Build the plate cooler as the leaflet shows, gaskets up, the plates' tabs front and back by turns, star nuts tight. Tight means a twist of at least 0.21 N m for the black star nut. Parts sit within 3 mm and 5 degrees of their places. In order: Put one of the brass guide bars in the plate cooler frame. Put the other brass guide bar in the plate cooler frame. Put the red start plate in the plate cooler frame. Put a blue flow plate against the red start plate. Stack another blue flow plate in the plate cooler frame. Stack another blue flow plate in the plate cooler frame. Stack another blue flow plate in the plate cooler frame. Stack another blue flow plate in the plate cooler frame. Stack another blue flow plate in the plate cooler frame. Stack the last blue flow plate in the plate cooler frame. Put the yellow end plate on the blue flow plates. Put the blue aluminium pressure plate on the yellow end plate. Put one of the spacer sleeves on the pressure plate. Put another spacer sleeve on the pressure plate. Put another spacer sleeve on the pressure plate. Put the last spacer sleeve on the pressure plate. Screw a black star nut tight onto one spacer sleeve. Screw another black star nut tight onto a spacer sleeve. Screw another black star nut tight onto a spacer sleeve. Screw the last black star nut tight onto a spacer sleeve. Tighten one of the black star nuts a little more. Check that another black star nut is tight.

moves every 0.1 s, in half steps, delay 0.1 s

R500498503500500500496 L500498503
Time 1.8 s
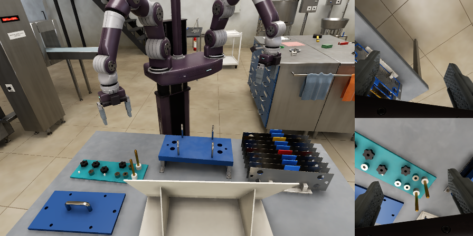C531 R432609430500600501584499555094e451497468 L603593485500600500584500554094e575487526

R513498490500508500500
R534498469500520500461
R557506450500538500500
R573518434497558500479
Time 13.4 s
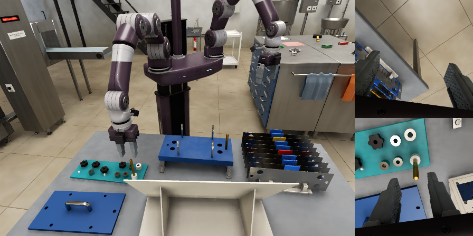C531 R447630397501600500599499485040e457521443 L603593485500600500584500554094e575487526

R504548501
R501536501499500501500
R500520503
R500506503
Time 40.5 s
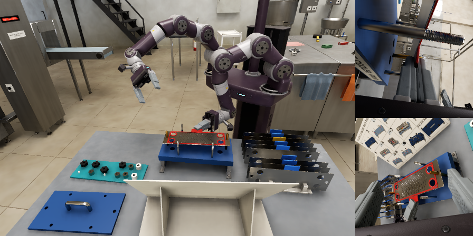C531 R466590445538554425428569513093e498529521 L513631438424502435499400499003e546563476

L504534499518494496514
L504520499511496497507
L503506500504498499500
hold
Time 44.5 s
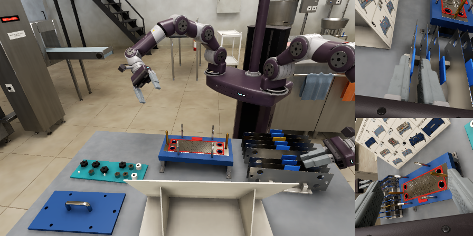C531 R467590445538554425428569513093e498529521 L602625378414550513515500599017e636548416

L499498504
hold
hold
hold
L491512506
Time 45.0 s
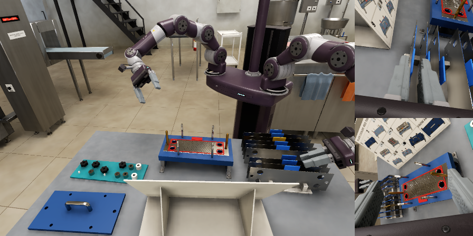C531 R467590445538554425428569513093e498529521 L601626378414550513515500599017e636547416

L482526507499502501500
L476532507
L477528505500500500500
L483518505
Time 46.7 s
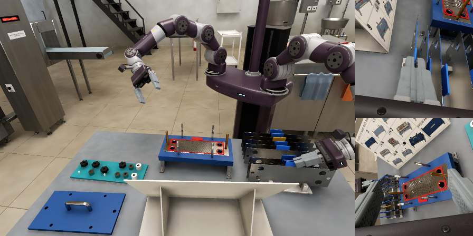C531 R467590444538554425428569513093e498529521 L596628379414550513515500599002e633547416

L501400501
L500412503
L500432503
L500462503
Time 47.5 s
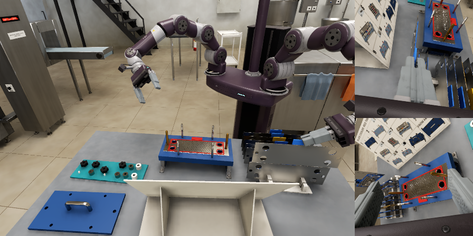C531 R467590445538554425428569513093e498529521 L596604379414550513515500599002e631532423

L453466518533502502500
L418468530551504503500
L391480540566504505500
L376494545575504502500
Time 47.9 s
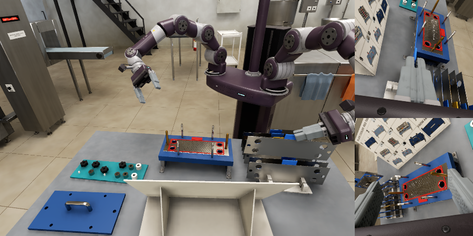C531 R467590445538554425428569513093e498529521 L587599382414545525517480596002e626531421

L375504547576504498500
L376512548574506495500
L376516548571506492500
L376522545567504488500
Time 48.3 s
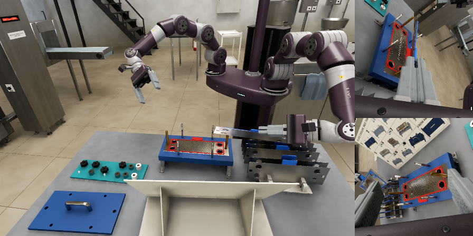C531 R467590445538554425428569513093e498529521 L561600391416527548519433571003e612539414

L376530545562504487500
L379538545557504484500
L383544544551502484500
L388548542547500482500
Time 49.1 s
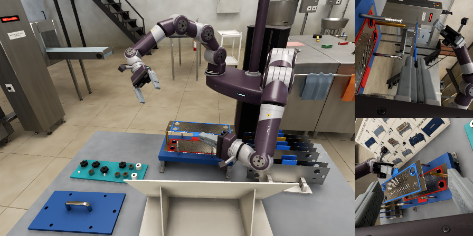C531 R466590445538554425428569513093e498529521 L514617408422501563502400505003e581565411

hold
hold
hold
L500504497
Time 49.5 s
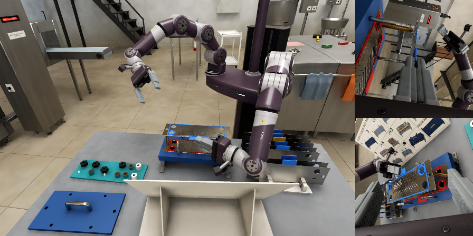C531 R466590445538554425428569513093e498529521 L512621409422500563500400500003e579569412

L497512494
L499518496
L501524501
L503538503493498501500
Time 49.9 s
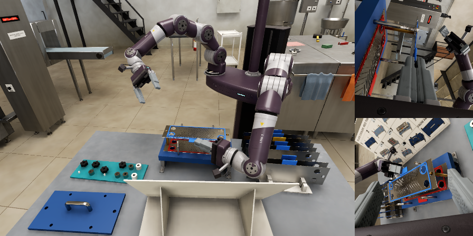C531 R466590445538554425428569513093e498529521 L511623408422500563500400500003e579572411

L501552504484500501500
L501554501482500501500
L501546501483500503515
L503528503489498503507
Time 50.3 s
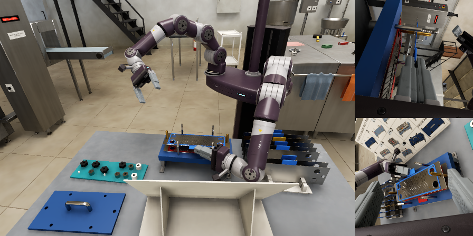C531 R466590445538554425428569513093e498529521 L511632408422504563501400508003e578579411

hold
hold
hold
hold
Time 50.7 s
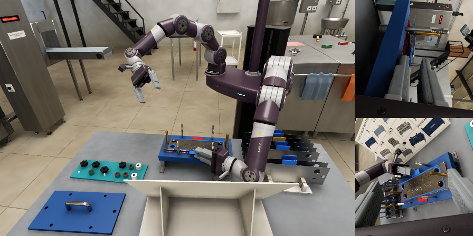C531 R467590445538554425428569513093e498529521 L512636408422507562503401514016e579581411

hold
hold
hold
hold
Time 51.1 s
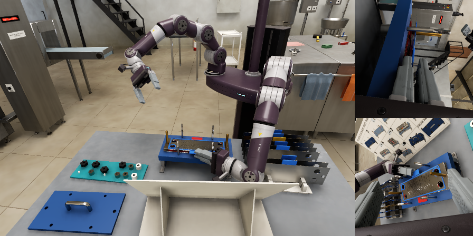C531 R466590445538554425428569513093e498529521 L512637408422507562502401514009e579581411

hold
L486490480500488500500
L472480460501474501500
L481454455510466499500
L498432460518460493500
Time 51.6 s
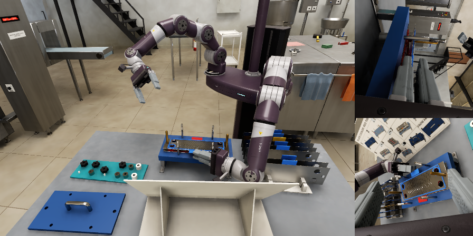C531 R466590445538554425428569513093e498529521 L510636405418507557502401514009e579580411

L510428459530452488500
L516440459540448486500
L522456462544446488500
L526464464545444489500
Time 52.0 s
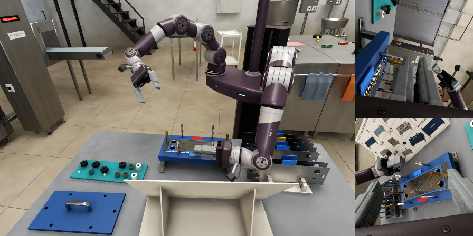C531 R466590445538554425428569513093e498529521 L509624396405505530494400497009e582562413

L529470466547442491500
Re500502500 L531474469545442492505e501434524
Re501510501 L534476472544444493500e496462510
L538478476542442495500e495436535
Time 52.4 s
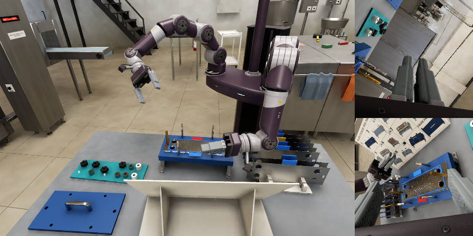C531 R466590445538554425428569513093e498529521 L516616388401510487497410457010e585547418

L543482484541440496500
L548484489541438499500
L554488495540438500500
L558492499537436503500
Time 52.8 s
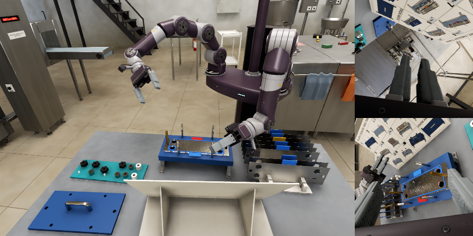C531 R466590445538554425428569513093e499530521 L525613384415521452518426435014e584535426

L562496506535436505500
L566500514534434506500
L569504522531434509500
L570506526528432512504
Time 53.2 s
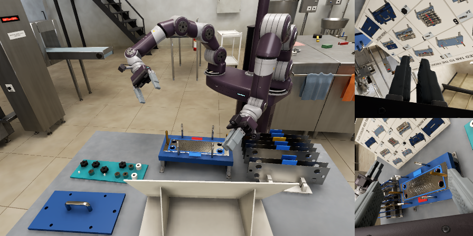C531 R466590445538554425428569513093e499530521 L538613384442535427551446433014e581525438

L573506532525432514500
L573506538524430516500
L573506540522430517500
L572508545518430519500
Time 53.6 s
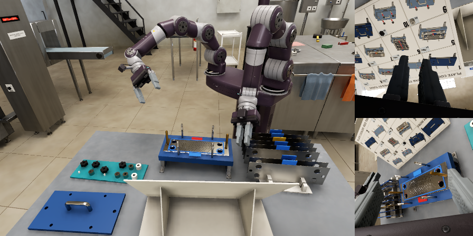C531 R466590445538554425428569513093e499530521 L551614390472546416579462453018e577519449

L570508549515430521500
L567510552515430521500
L566510553514430523503
L563512556511430523500
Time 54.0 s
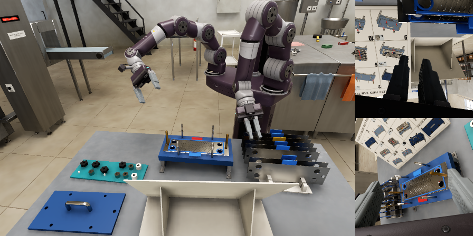C531 R466590445538554425428569513093e499530521 L566616400506556417598479493018e575516456

L559514557510430521495
L557514559508430520500
L554514559507428521500
L552514561507428518500
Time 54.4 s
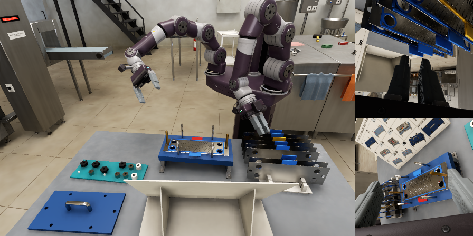C531 R466590445538554425428569513093e499530521 L580619411534566433591494540016e575514459

L549514561504428516500
L546514561504428513500
L542512557506428511500
L535510553504432510500
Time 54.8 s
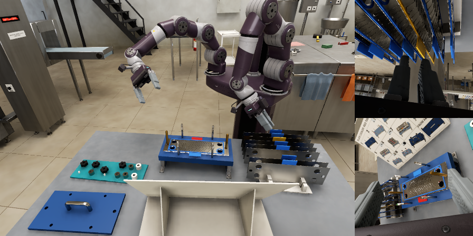C531 R466590445538554425428569513093e499530521 L592622426555574462555502583016e576513458

L525510540506446506500
L515508527506462503500
L507506513504478501500
L501502504
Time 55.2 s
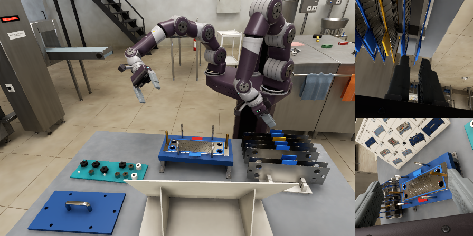C531 R466590445538554425428569513093e499530521 L597624435561578488519501598016e578513453

hold
hold
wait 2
L503500500
L504500499
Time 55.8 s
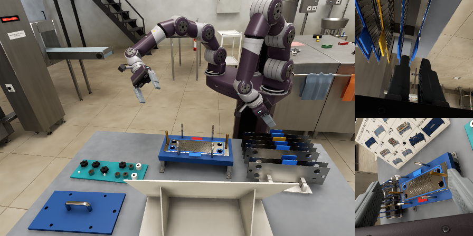C531 R466590445538554425428569513093e499530521 L597625435561578491515500599016e578514452

hold
hold
hold
L510516502
L516532502500500503500
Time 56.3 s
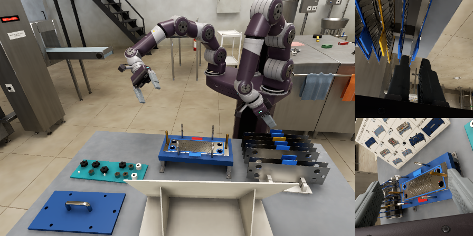C531 R466590445538554425428569513093e499530521 L598625435561578491515500599016e578514452

L518540502
L517538500
L511526500
L506512500
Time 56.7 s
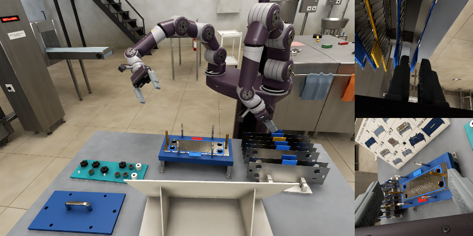C531 R466590445538554425428569513093e499530521 L601633435561579491515500599016e575519448

hold
hold
hold
L501498501500500500483
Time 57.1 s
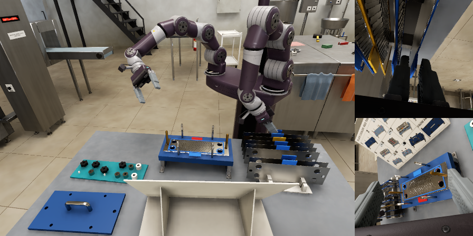C531 R466590445538554425428569513093e499530521 L601634435561579491515500599016e574520447

hold
hold
hold
L503490500
L503472500
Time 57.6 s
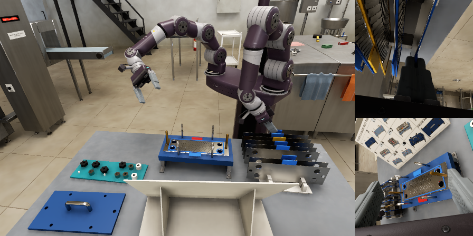C531 R466590445538554425428569513093e499530521 L601634435561579491515500599002e574520447

L501452501
L501438501
L501422501
L503406503
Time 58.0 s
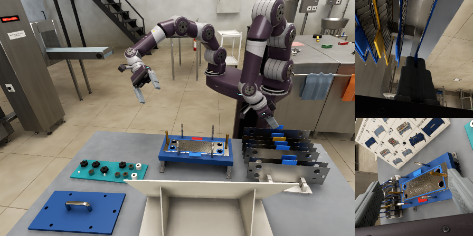C531 R466590445538554425428569513093e499530521 L601627435560579491515500599002e580513451

L503406503
L503422500
L503448500
hold
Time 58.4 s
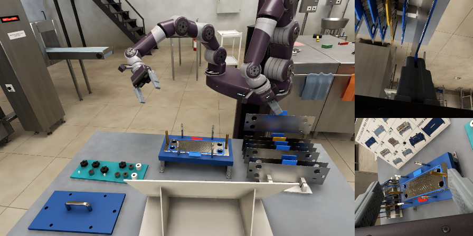C531 R466590445538554425428569513093e499530521 L602608435560579491515500599002e593502462

hold
L500498500
hold
L500494500501506496500
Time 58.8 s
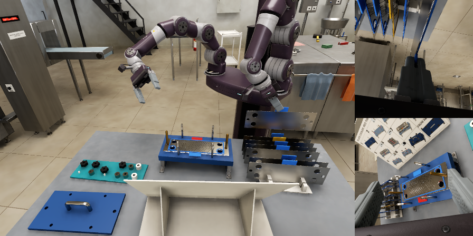C531 R466590445538554425428569513093e499530521 L602605435561579491515500599002e594501464

L496490496502520487500
L486486491505536479500
L475486488507550470500
L466490485509560466500
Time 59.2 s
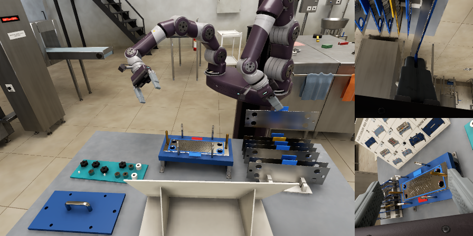C531 R466590445538554425428569513093e499530521 L600603434565574483528497596002e591502464

L458492483508564465500
L452494482505564465500
L449494482503564463500
L445498484503564463500
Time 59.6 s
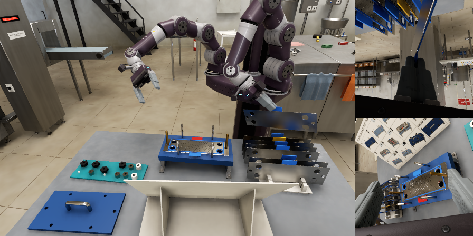C531 R466590445538554425428569513093e499530521 L593602431569560460560482578002e579507467

L441500485502564462500
L439500487499564459500
L435502488498562458500
L432504491496562459500
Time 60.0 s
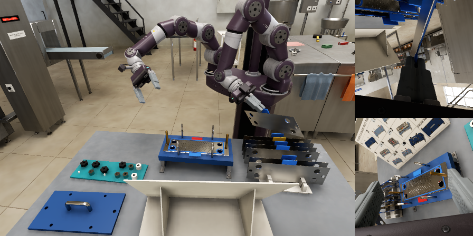C531 R466590445538554425428569513093e499530521 L579602427555540427582458539002e567513473

L431504492493560459500
L428506495492560457500
L424508499489560455500
L422510503488560456500
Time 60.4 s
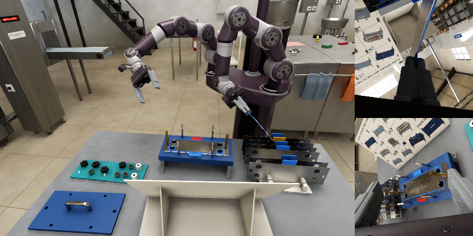C531 R466590445538554425428569513093e499530521 L566603426532525409577438510002e558522480

L419512506485560456500
L418516510484558457500
L415518513481558457500
L414522517479560459500
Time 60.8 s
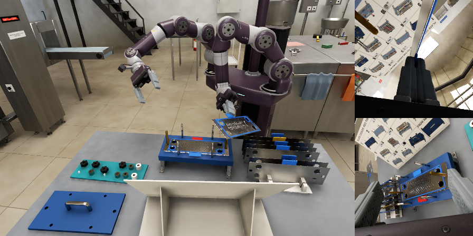C531 R466590445538554425428569513093e499530521 L546605427491509401549414488002e551532485

L412528524478560460500
L415532530476560464500
L418536533475560469500
L433540529478552474500
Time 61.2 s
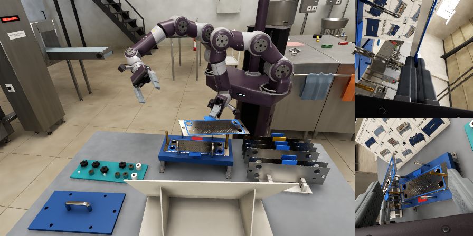C531 R466590445538554425428569513093e499530521 L527611432452502412517402489002e545543484

L456540521482540481500
L479530512489526489500
L496514504
hold
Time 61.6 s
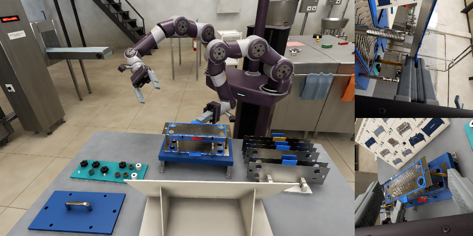C531 R466590445538554425428569513093e499530521 L516619437428500430501400500002e541553477

hold
L503498497499500501500
L501498499
hold
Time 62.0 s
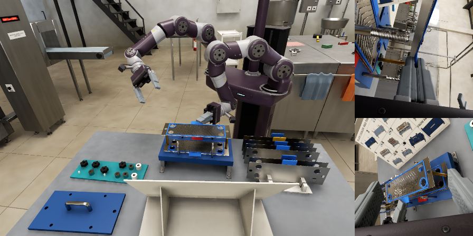C531 R466590445538554425428569513093e499530521 L516619437427500431500400500002e541554476

L506502500
L507512499499502501500
L507520499
L504522499499502499500
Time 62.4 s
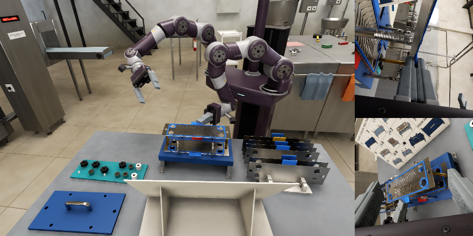C531 R466590445538554425428569513093e499530521 L516621437427499432501400500002e541556476

L503530500501502499500
L503544500510500499500
L503554500517500497500
L503554500520500497500
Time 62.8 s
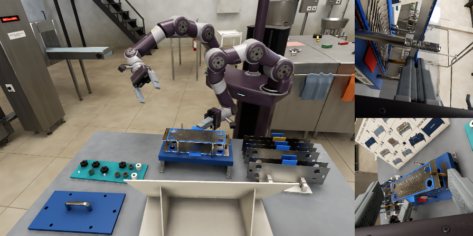C531 R466590445538554425428569513093e499530521 L516626437426500432500400499002e540562475

L503540500517500497514
L504518501509500497507
L503502500
hold
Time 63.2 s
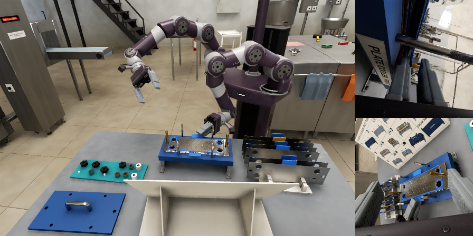C531 R466590445538554425428569513093e499530521 L516636437427510433498401487015e539566474

hold
hold
L495494521
L487488544500504500500
L478466549503518497500
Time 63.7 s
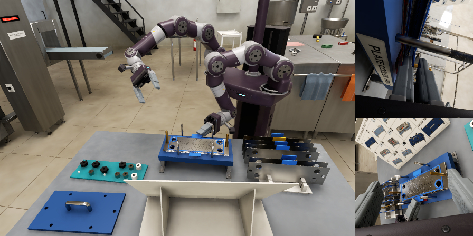C531 R466590445538554425428569513093e499530521 L516636437427511433498401487009e539565476

L478446541503536494500
L487434532502548493500
L498434527503552494500
L513436519499550499500
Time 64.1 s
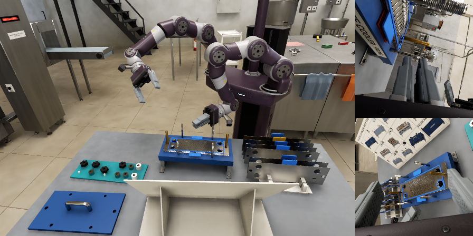C531 R466590445538554425429569513093e499530521 L512627447415514450491401487009e542554474

L527440510494544503505
L540444495490538507500
L550448479484534510500
L560454458476526512500
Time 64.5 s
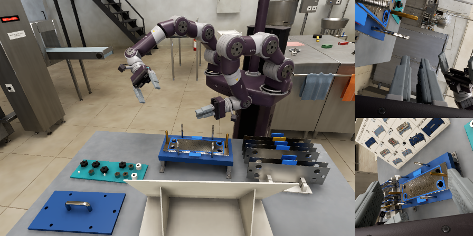C531 R466590445538554425428569513093e499530521 L516615449404514477487401494014e552543452

L570462443469520514500
L580472427460516514500
L587482418453512512504
L593494415449510508500
